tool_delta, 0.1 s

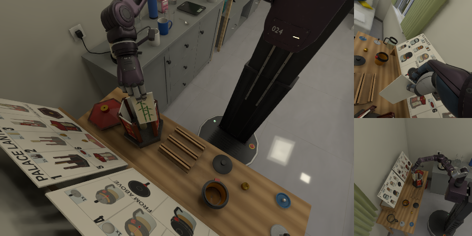R -102 381 318, 4 99 -14, 25 -14 -96, 0, tips 12 33 104, 19 45 105, 5 45 105, -8 35 47, -18 35 43. Base. Camera 732, 1 84 54, 100 -1 0

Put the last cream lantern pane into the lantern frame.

R484479500500503480500t501514495i499494498m500494497r500500500l500500500 B500500500
